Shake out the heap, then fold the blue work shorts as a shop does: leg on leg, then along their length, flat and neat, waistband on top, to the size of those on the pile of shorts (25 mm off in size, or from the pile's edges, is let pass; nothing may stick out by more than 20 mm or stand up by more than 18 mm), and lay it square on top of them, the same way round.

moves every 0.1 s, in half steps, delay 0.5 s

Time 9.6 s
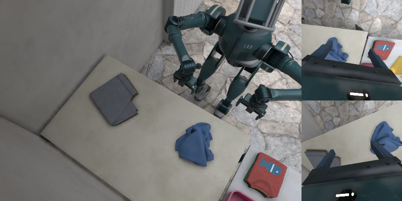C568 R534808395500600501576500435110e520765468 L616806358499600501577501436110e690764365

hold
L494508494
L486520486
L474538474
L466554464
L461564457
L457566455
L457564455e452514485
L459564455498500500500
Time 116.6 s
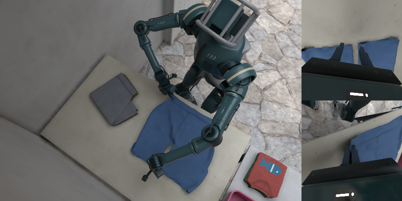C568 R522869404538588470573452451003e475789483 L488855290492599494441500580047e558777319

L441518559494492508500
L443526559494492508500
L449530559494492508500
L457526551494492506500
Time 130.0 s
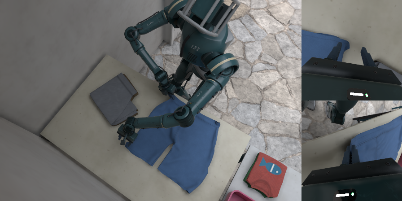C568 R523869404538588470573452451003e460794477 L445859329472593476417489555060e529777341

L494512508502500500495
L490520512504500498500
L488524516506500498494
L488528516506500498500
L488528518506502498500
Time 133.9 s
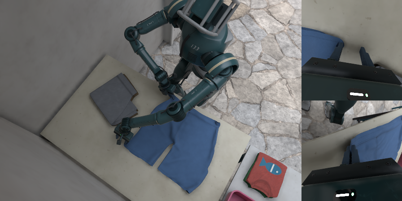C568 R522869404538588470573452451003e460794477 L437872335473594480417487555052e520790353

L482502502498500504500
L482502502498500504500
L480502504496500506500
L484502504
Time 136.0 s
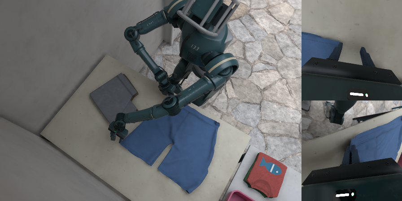C568 R522869404538588470573452451003e460794477 L433865335474592471417494555054e516787358

hold
hold
hold
L500510498498500498497
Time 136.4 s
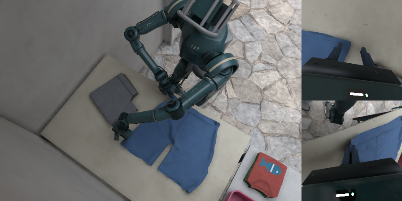C568 R522869404538588470573452451003e460794477 L439864333478592468416499555057e519783352

L502520496496502496495
L502528496494502494500
L502524494
L502516498498500498500
hold
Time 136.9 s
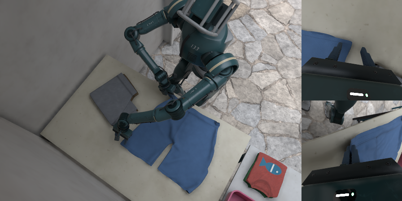C568 R522869404538588470573452451003e460794477 L439865333479592468416500555054e519783353

hold
hold
L500502500
L500506498
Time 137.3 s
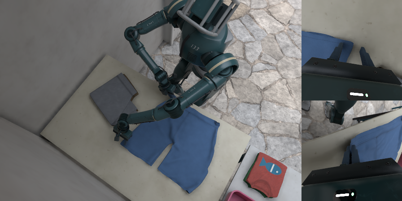C568 R522869404538588470573452451003e460794477 L440870332481592466417504556052e518787356

L500512500
L500512500498500500500
L500512500
L500512500
L500514500
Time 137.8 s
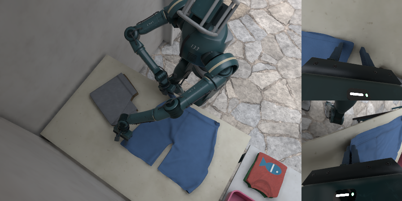C568 R522869404538588470573452451003e460794477 L440871332482592466417504556052e518788356

L500512500
L500500500
hold
hold
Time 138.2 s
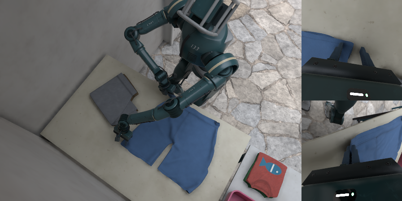C568 R522869404538588470573452451003e460794477 L440873332482592465417505556052e517790358

hold
hold
hold
hold
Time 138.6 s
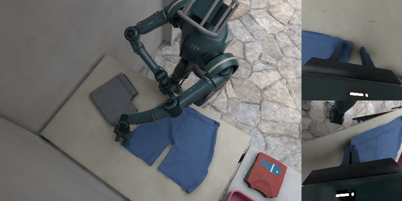C568 R522869404538588470573452451003e460794477 L440873332482592465417505556053e517790358

L500502500
hold
L500504500
L500506500500500500492
hold
L500504498500500498489
hold
L502504498500500500492
hold
L500506500502500500493
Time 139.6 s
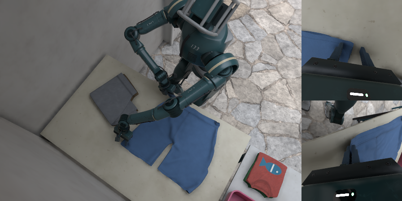C568 R522869404537588470573452451003e460794477 L439874332481592465417504556045e517790358

hold
L498506502500500500497
hold
L500506502500500500494
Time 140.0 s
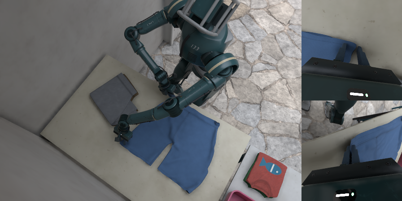C568 R523869404538588470573452451003e460794477 L440874332482592465417505555029e517790358

L500504502
L500506502502500500493
hold
L500506500502500500495
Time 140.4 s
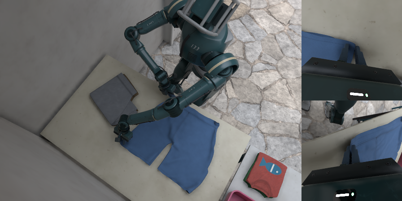C568 R523869404537588470573452451003e460794477 L440874332482592464417505555021e517791359

L500506500500500500495
hold
hold
hold
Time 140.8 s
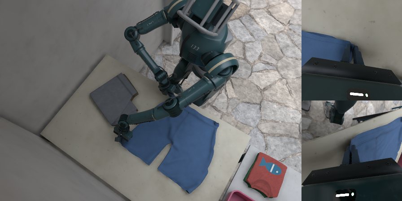C568 R522869404538588470573452451003e460794477 L440873332482592465417505555010e517791359

hold
hold
hold
hold
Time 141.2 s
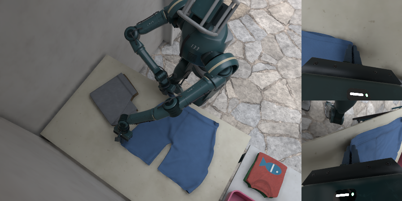C568 R522869404538588470573452451003e460794477 L439873332482592465417505555003e517791359

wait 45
L502500498
L504494498502500500500
L504486496502500502500
L504476496
L506474498
L506474498502500502500
L504476498
L504474496
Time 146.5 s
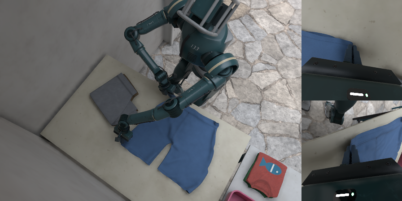C568 R522869404538588470573452451003e460794477 L440872332481592466417504555003e518789356

L504480500
L502486498
L502494500
L500498500
